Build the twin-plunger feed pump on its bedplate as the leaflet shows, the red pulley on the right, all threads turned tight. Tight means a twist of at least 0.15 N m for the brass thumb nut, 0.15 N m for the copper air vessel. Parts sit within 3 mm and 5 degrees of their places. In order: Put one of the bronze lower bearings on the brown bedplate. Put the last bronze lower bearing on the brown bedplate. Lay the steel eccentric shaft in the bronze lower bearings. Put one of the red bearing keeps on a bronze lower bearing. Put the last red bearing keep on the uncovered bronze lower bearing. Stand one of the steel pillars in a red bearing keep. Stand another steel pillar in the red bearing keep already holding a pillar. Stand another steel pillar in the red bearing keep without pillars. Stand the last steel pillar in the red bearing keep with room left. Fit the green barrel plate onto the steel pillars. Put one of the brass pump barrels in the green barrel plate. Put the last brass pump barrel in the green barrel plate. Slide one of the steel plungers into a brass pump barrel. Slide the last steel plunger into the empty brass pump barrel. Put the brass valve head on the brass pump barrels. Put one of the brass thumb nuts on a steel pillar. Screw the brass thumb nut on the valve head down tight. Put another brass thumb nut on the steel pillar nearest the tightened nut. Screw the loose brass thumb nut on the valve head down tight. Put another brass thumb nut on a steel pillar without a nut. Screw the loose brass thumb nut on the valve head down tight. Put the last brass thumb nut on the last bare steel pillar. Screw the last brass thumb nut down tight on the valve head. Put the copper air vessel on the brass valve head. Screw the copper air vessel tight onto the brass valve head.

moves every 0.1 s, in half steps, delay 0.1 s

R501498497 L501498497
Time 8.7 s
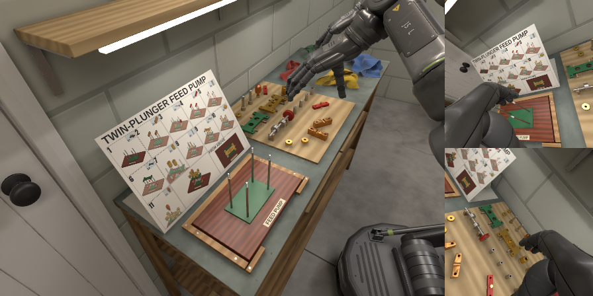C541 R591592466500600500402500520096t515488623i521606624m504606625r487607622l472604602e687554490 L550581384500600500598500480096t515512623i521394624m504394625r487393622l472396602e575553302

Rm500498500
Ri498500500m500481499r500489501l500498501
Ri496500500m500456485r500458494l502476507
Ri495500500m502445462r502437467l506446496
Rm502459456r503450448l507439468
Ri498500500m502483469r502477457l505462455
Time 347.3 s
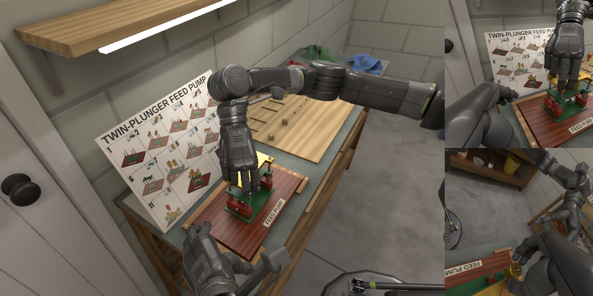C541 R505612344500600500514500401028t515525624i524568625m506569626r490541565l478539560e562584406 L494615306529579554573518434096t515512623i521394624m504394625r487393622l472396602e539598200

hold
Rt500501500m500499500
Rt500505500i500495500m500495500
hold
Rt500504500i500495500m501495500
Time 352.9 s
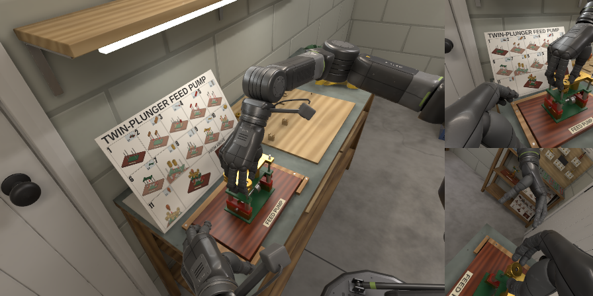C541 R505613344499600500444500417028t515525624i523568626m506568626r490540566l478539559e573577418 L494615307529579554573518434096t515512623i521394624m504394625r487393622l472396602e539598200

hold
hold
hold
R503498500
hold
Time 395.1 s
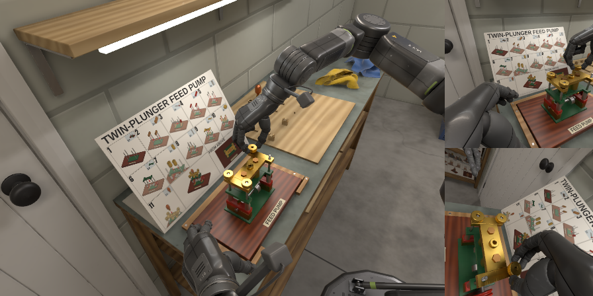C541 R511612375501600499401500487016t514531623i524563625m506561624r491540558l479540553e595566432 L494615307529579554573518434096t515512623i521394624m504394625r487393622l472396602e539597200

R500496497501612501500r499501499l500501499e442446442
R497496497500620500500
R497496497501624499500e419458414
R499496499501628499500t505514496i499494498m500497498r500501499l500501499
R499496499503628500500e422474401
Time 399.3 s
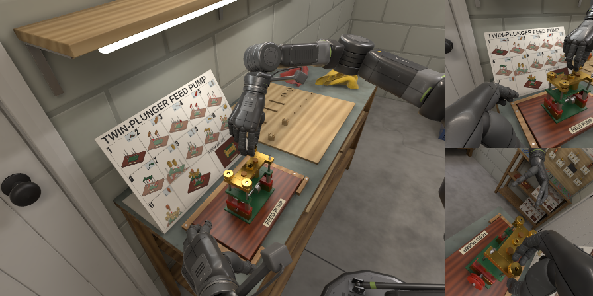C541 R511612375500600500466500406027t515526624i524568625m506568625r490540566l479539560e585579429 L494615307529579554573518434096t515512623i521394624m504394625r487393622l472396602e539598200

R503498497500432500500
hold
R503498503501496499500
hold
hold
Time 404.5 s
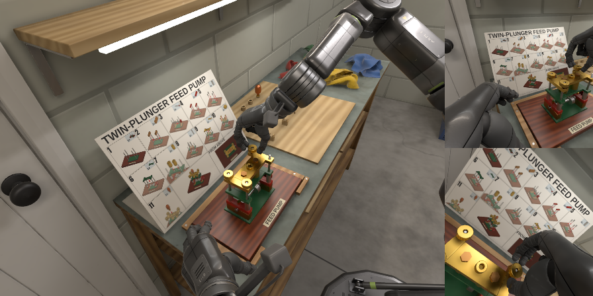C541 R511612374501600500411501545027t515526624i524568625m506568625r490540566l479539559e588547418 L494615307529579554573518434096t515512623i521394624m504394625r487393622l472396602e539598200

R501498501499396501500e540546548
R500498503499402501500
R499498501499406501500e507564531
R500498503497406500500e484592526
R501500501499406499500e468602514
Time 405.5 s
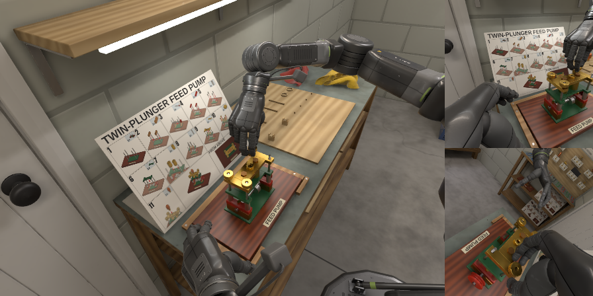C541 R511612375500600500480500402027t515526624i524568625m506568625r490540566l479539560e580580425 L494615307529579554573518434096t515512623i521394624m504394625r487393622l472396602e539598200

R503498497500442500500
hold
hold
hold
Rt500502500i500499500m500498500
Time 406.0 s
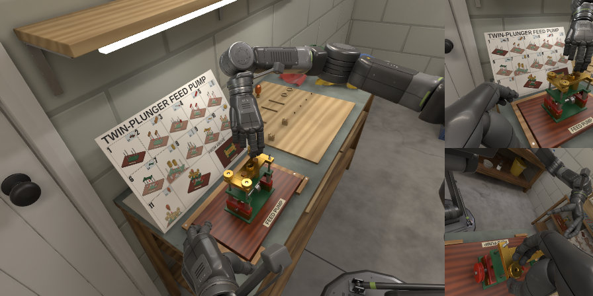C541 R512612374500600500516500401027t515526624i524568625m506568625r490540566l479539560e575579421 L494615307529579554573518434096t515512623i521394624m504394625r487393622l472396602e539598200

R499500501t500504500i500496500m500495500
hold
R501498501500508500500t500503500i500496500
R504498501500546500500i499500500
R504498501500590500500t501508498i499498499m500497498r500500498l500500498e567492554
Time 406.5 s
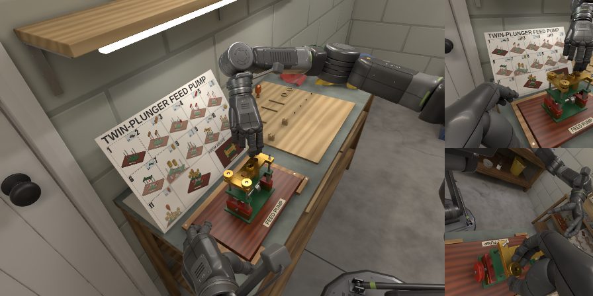C541 R511612374500600500514500401020t515529624i524565625m506564625r490540566l479539560e575579421 L494615307529579554573518434096t515512623i521394624m504394625r487393622l472396602e539598200

R504498501500618500500t502514496i499495498m500494497r500500497
R503496500499622501500t502515495i499493498m499493497l501500497e580466549
R503496500499614501500t502514496i499493498m499492497r500500497
R501494499499604501500r500500497l501501498
R501494499499600501500i499493498m500493498l501501498e530454506
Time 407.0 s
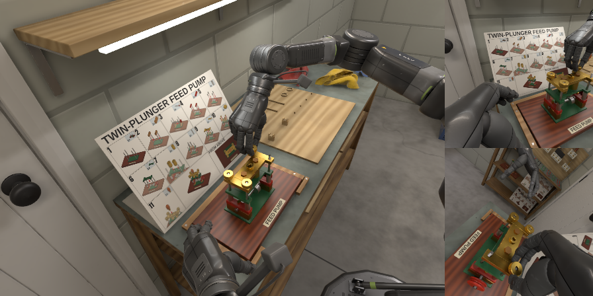C541 R511613375501600501429501429016t515532623i523564625m506562624r490540562l479539556e593573433 L494615307529579554573518434096t515512623i521394624m504394625r487393622l472396602e539598200

R501496499499598501500r500500497l500500498
R501496499499598501500l500500498
R500498497499602501500e473452470
R499496499500606500500t502515495i499492498m500493497r500501497l500501498
R500496500500612500500e444446443
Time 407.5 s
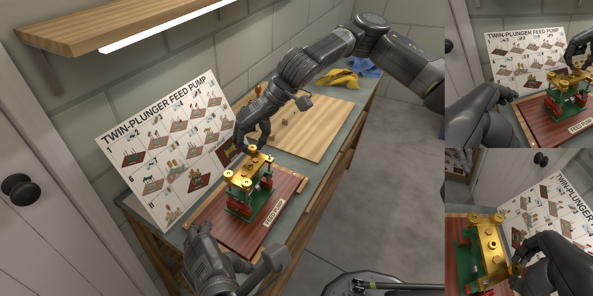C541 R512613374500600500400500495016t515531624i523563624m506562625r490540559l479540554e593564430 L494615307529579554573518434096t515512623i521394624m504394625r487393622l472396602e539597200

R500496500501618499500
R500496500503626500500t502515496i499495499m500494498r500501499l500501499e420454413
R500496500501628499500
R500498500501630499500t503514496m500495498r500502499l500501499e422474401
R501498501501628499500t504513496i499497499e439460395
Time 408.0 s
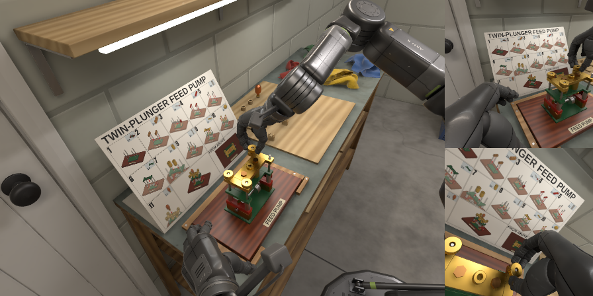C541 R511612374500600499448500586016t513530624i523562625m506561625r490541557l478542551e575553410 L494615307529579554573518434096t515512623i521394624m504394625r487393622l472396602e539598200

R501498501501628499500t504511497m500496498e451448385
R501496501500628500500t504510498m500497499e453476400
R501496501500608500500i500498499
R501498501499564499500t504511497i500497499m500495498
hold
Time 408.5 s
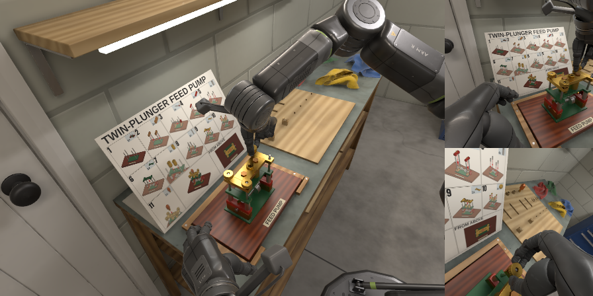C541 R511612374499600501541500591017t513530624i523563625m506562625r490543556l478542551e565549392 L494615306529579554573518434096t515512623i521394624m504394625r487393622l472396602e539598200

hold
Rt504510497
Rt503508498i500498500m500496499
Rt501503500i500499500m500499500
Rt500499500i500501500m500501500
Rt500499500
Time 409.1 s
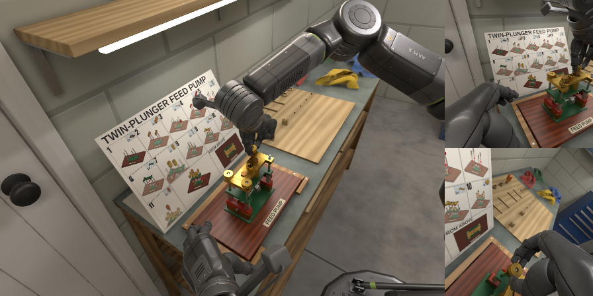C541 R511612374499600500546500589018t513529624i524563625m507563625r490543556l478542551e565549391 L494615307529579554573518434096t515512623i521394624m504394625r487393622l472396602e539598200

Rt500499500i500502500m500502500
Rt500498500i500503500m500502500
Rm500503500
hold
Rt501499500i500501500m500502500r500500503l501498502
Rt502499500i500502500m500502500r500499504l500499503
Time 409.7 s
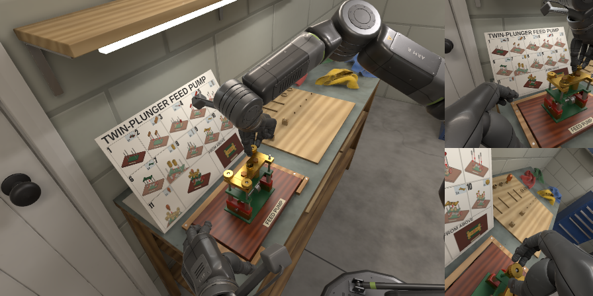C541 R511612374500600500546500589025t513526624i524566625m507567625r490543556l478542551e565549391 L494615307529579554573518434096t515512623i521394624m504394625r487393622l472396602e539598200

R504498501500494500500r500498507l501498506
R503498503500458500500r500499504l500499503e513486512
R503498503500414500500r499501503l501498503
R503496503500384500500r500500502l500499503e549472556
R504496501500374500500r500500502
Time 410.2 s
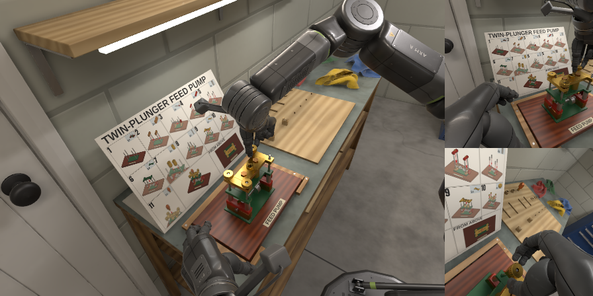C541 R511612374500600500522500598027t515525624i524568625m507568625r490541563l479539556e568547394 L494615306529579554573518434096t515512623i521394624m504394625r487393622l472396602e539598200

R501496501500374500500e564492581
R501498501499372501500r500499501
R501498501499372501500r500499501e575522593
R504498501499376501500r500499501
R504498501499380501500e570544581
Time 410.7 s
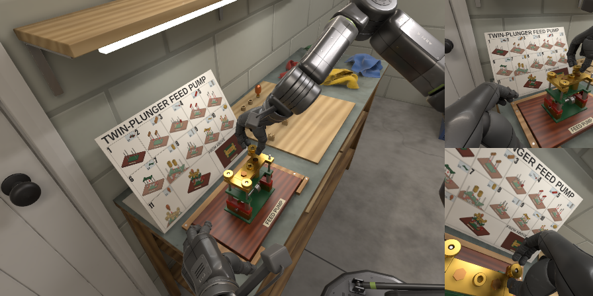C541 R511612374501600500420500560027t515526624i524568625m507568625r490540565l478539559e587548418 L494615307529579554573518434096t515512623i521394624m504394625r487393622l472396602e539598200

R503498503499384501500
R500498503499392501500
R500498503499400501500
R499498501499406501500
R500498500500406500500e494566521
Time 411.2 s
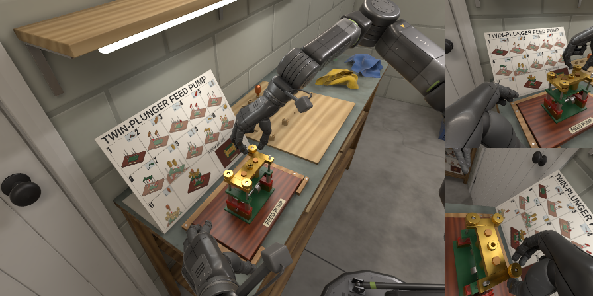C541 R511612374500600501404500473027t515526624i524568625m507568625r490540566l478539559e596560431 L494615307529579554573518434096t515512623i521394624m504394625r487393622l472396602e539598200

R500498500499404499500e475584512
R501500501499400499500e456598500
R501502501499390499500e438588481
R503500500500378500500
R501498499500374500500
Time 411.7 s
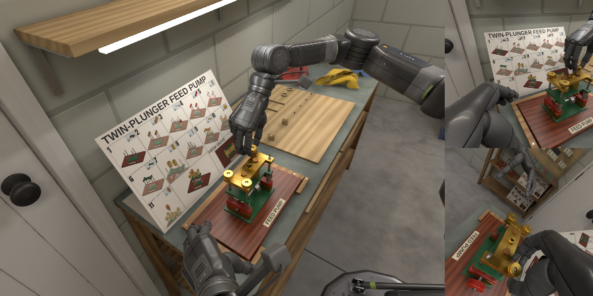C541 R511612375500600500456501410027t515525624i524568625m507568625r490540566l478539559e585579429 L494615307529579554573518434096t515512623i521394624m504394625r487393622l472396602e539598200

R503496497500390500500
R503498497500434500500
R504498498500472500500
hold
hold
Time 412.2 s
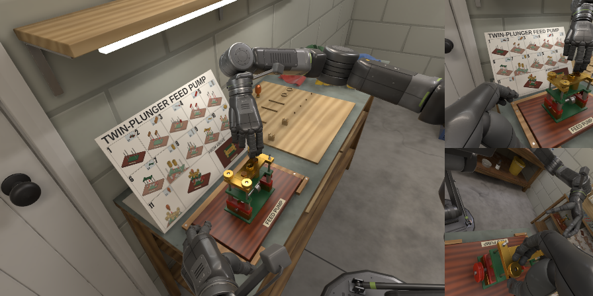C541 R511612374500600499516499401027t515525624i524568625m507568625r490540566l478539559e575581421 L494615307529579554573518434096t515512623i521394624m504394625r487393622l472396602e539597200

R501496501t500501500m500498500
Rt500505500i500497500m500495500
hold
R503498500500508500500t500504500i500497500m500496500
R503498500500548500500t500499500m500499500e537492531
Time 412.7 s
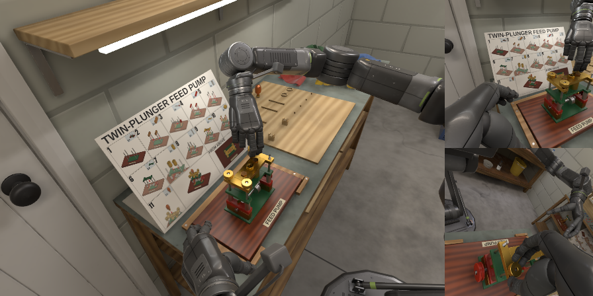C541 R511612374500600500515500401021t515529624i524565625m507564625r490540566l478539559e575581421 L494615307529579554573518434096t515512623i521394624m504394625r487393622l472396602e539598200

R503498503500590500500t501506499m500497499
R504498504500616500500t502513497i499496499m499495498r500500497l501501498
R504496501500620500500t502517495i499494498m499493497e576472548
R503496500499614501500t502514496i499493498m499492497r500500497l501501497e567456534
R503496497499608501500i499492498m500492497r500500497
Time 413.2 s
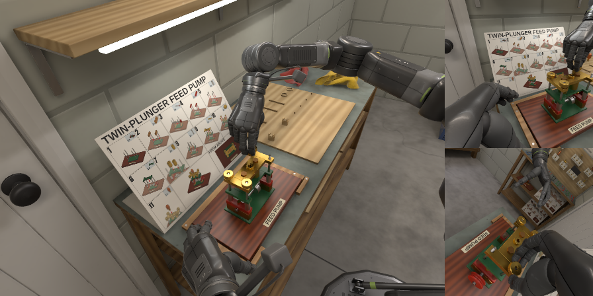C541 R511612375501600501451501413017t514532624i523565625m506563625r490540563l479539557e588578431 L494615307529579554573518434096t515512623i521394624m504394625r487393622l472396602e539598200

R503496497499602501500r500500497l500500498
R503496497499602501500t503512497m500494498r500500497l500500498
R501496499500602503500t503511497i499495499m500495498r500500497l500500498e492450482
R500498497501606501500t503509497i499496499m500496498l500501498
R500498497503612500500t502507498i499497499m500497499r500501498l500501498e451442452
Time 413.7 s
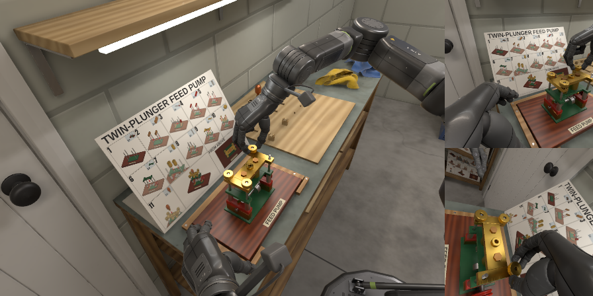C541 R512612375500600499402500481016t514531624i524564625m506561625r490540559l479540554e595567432 L494615307529579554573518434096t515512623i521394624m504394625r487393622l472396602e539598200

R500498497500618500500t502506498m500498499l500501498
R500496500500624500500t502508498e425454425
R500496500501626499500t503511497i500496499m500497499r499501499l500501499
R500496500503630500500t503513497m500495499e417472407
R500498500504628498500t504514496i500495499r499501499e429460397
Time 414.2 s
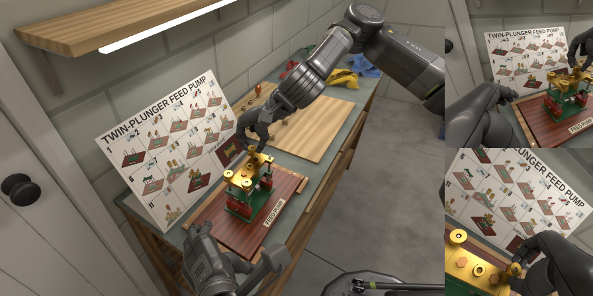C541 R512612374500600499437501577017t513530624i523563625m506561625r490541557l478542551e577556414 L494615307529579554573518434096t515512623i521394624m504394625r487393622l472396602e539598200

R501498501503628497500i499496499r500501499e444440383
R501498501501626499500t504512497i499497499m500496498e455444383
R501496501500626500500t504511497i499498499r500501499e458474401
R500498503500594500500t504510498m500497499
R500498503501550499500
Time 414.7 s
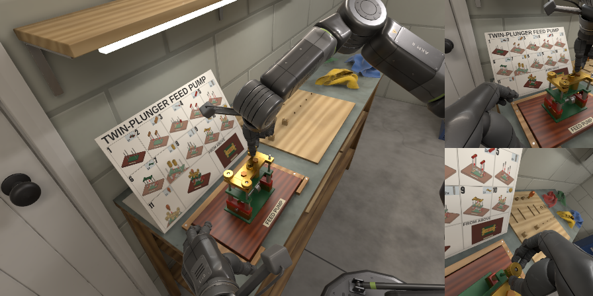C541 R512612374499600500525500597017t513530624i523563625m506562625r490542556l478542551e568546394 L494615306529579554573518434096t515512623i521394624m504394625r487393622l472396602e539598200

R503498503t504511497i499496499m500495498
R503496503500502500500
hold
R502498504t502507499i500498500m500497499
Rt500502500i500499500m500499500
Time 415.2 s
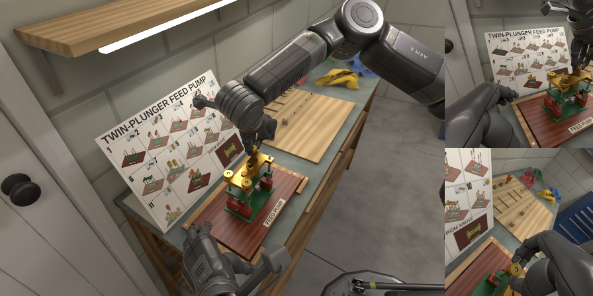C541 R511612374499600500545500589018t514530624i523563625m506562625r490543556l478542551e565548391 L494615307529579554573518434096t515512623i521394624m504394625r487393622l472396602e539598200

R500500506t500499500i500501500m500501500
Rt500499500i500502500m500502500
R500500503499488499500t501499500i500503500m500503500
R503498500499450499500t501499500i500503500m500503500e516484515
R503498500500412500500t501498500
R506496500500390500500i500499500
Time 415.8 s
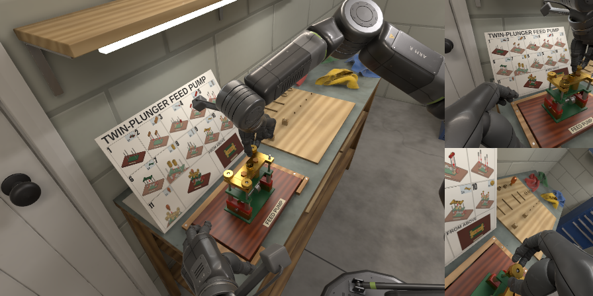C541 R511613375500600500528500596024t514527625i523566625m506566625r490543556l478542551e568545394 L493615307529579554573518434096t515512623i521394624m504394625r487393622l472396602e539597200

R504498501500386500500e554480563
R503498500500388500500i500499500m500502500r500499502l500499501
R501498499501388501500i500502500r500498506l501498505
R501496499499386501500e566516585
R504498501499386501500l500499503
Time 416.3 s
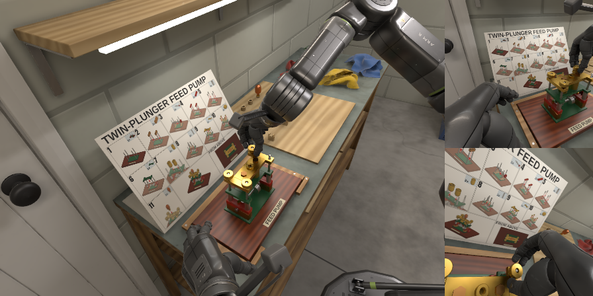C541 R511613374500600500447500585026t514526625i523566625m506568625r490541558l478541553e579543407 L494615307529579554573518434096t515512623i521394624m504394625r487393622l472396602e539598200

R504498501500386500500t501500500r500500502l500500502
R504498501500388500500r500500502e561548575
R503498503499394501500r500500502l500500502
R503498503499400501500i501501501r500500502
R501498501499404501500r500500502l500500502
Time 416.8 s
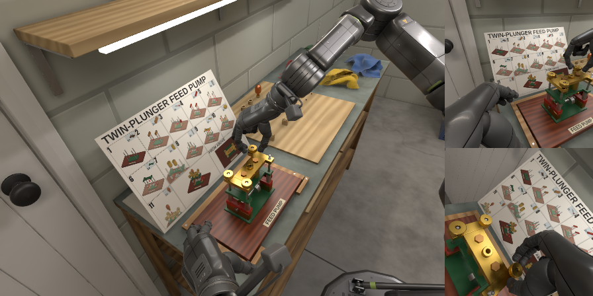C541 R511613374500600501400500507027t515526625i523568625m506568625r490541563l478540557e594552425 L494615307529579554573518434096t515512623i521394624m504394625r487393622l472396602e539598200

R500498503499406499500r500500502e505564529
R499498501499408499500e485586522 Le500500500
R500500503499404499500l501499501e468596511
R503500503497410500500
R503498500499440501500
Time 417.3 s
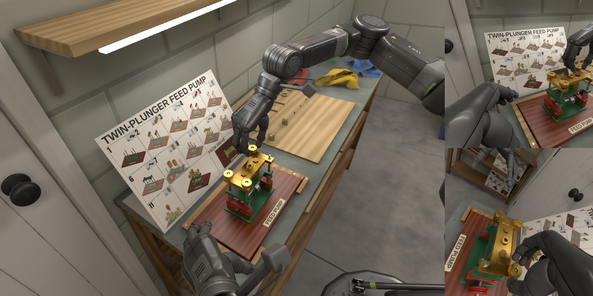C541 R511613374500600501430501429027t515526625i524569626m506568625r490541566l479539560e592573432 L494615307529579554573518434096t515512623i521394624m504394625r487393622l472396602e539598200

hold
hold
R503498500
Rt500502500i500497500m500499500
Rt500506500i500493500m500495500
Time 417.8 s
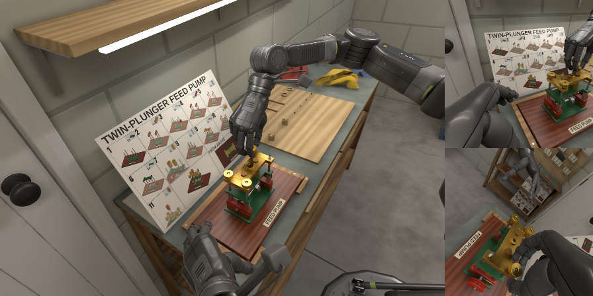C541 R512612374500600500444500417027t515526625i524569626m506568625r490541566l479539560e591574431 L494615307529579554573518434096t515512623i521394624m504394625r487393622l472396602e539597200

hold
Rt500505500i500493500m500495500
Rt500500499i499498500m500495500
Rt500504499i499496499m500499499
Rt501516495i498491497m500494497r500500499l500500498
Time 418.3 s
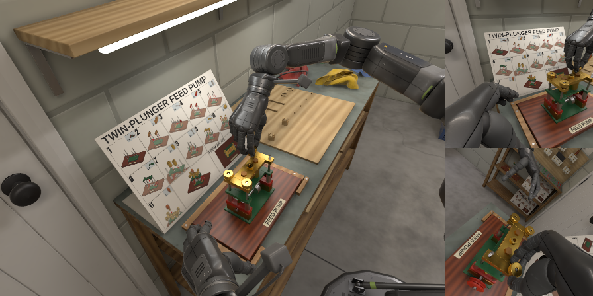C541 R511612374500600500444500417019t515529625i524563627m506563626r490541566l479539560e591574431 L494615307529579554573518434096t515512623i521394624m504394625r487393622l472396602e539597200

Rt503527491i498486495m499490495r500500497
Rt504532487i497484494m499487494l501500497
R501498501500526500500t504530488r500500497e513482504
R501498501500560500500i497483494m500487494r500500497l501501497
R503496500500588500500
R503498500500596500500i497483493r500500497l500500498
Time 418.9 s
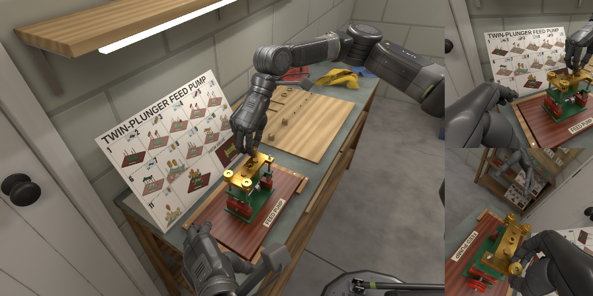C541 R512613374500600500426500433015t515532624i525561626m506562625r490541561l479539555e595570433 L494615307529579554573518434096t515512623i521394624m504394625r487393622l472396602e539597200

R501498499500598500500l500500498e505450488
R501496499499580501500r500501497l500500498
R500496500499546501500t507522492i497488496m500490496l500501498
Rt510523492m500489496r500501498l500501498
Rt511526491i496488496m499488495r500501498
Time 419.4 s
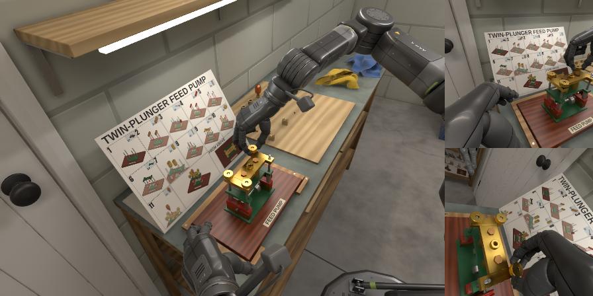C541 R512613374500600500401500486014t509532624i525560625m506562625r490541558l479540552e595562431 L494615307529579554573518434096t515512623i521394624m504394625r487393622l472396602e539598200

Rt512529489i496486495m499486494l500501499
Rt509523492i497488496m499489495
R501498501t503508498i499496499m501497499r500500501
Rt500499500i500501500m501501500l500499501
Rt500499500m501502500
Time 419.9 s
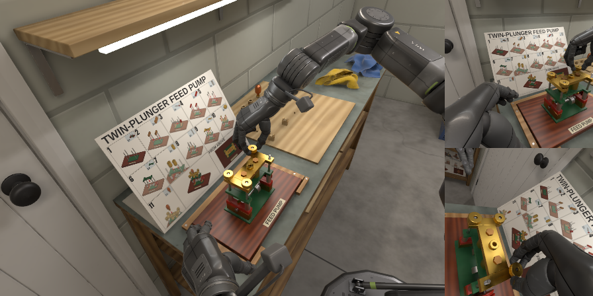C541 R512613374500600500401500486016t510530624i525561626m506563625r490542557l478541551e595562431 L494615307529579554573518434096t515512623i521394624m504394625r487393622l472396602e539598200

R501498501500494500500t500498500i500502500m500502500
R503498500500464500500t500498500i500502500m500503500
R503498500500432500500t501495499i500507499m500505500r500499501l501500501
R501498501500408500500t503496500i499506499r500500503l501499502
R501498501500402500500t504498500m500502500r500499504l501499505e473568503
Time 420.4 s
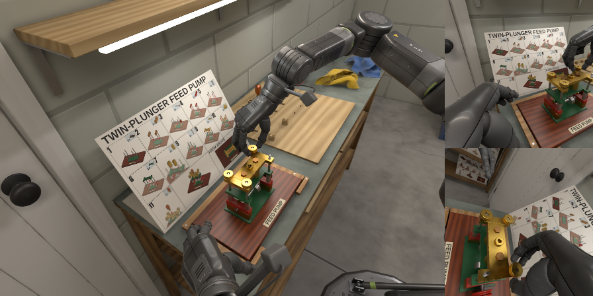C541 R512613374500600500412500452027t511525624i525568625m506569625r490541559l479540553e595567432 L494615307529579554573518434096t515512623i521394624m504394625r487393622l472396602e539598200

R501498501500402500500i499501500e459584495
R503500500499432501500l500499503
Rt501500500r500500502l500500502
Rl500500502
Rr500500502
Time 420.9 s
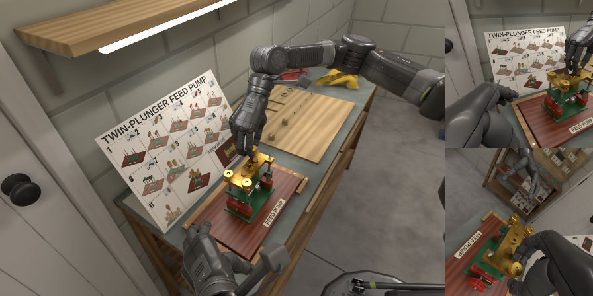C541 R512613374500600500444500417028t514525624i524569625m506569625r491541563l479539558e590578432 L494615307529579554573518434096t515512623i521394624m504394625r487393622l472396602e539598200

R503498500500500500500r499500502
R500498500l500500501
Rr500500502
hold
Rt500504500i499495500m500495500
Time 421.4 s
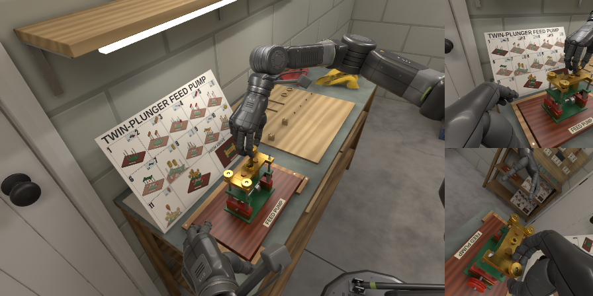C541 R511613374500600500444500417028t515525624i524569625m506569625r490541566l478539560e590578432 L494615307529579554573518434096t515512623i521394624m504394625r487393622l472396602e539598200

R503498500
Rt500504500i500495500m500495500
Rt500504500i500495500m500495500
Rt500499500i500495500m500495500
Rt501500500i500499500m500499500
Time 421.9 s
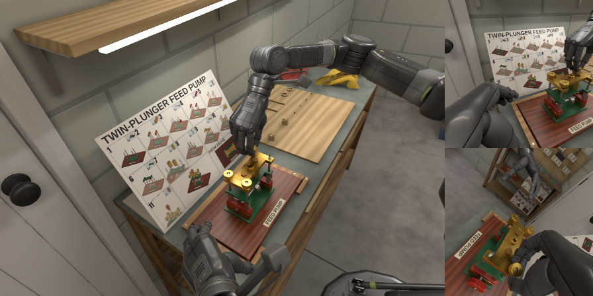C541 R511613374500600500444500417019t515529624i524563626m507563626r490541566l478539560e590578432 L494615307529579554573518434096t515512623i521394624m504394625r487393622l472396602e539598200

Rt501511497i499496498m499495497r500500499l500500499
Rt502523492i498491496m499491495r500500497l501500497
Rt503530488i498487495m499487493
Rt503528489r500500497l501501497
R503498500500516500500i498486495m500486494r500500497l501501497
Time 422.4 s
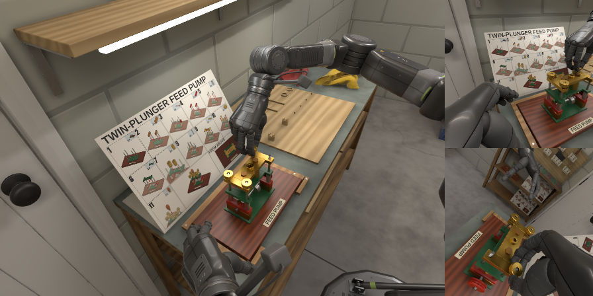C541 R512613374500600500444500417015t514531623i524561625m506562625r490541563l479539557e590578432 L494615307529579554573518434096t515512623i521394624m504394625r487393622l472396602e539598200

R503498500500552500500
R503498500500584500500r500500497l500500498
R503496500500598500500
R501498501500602500500t509527490i497489496r500501497l500500498
R501496501500586500500
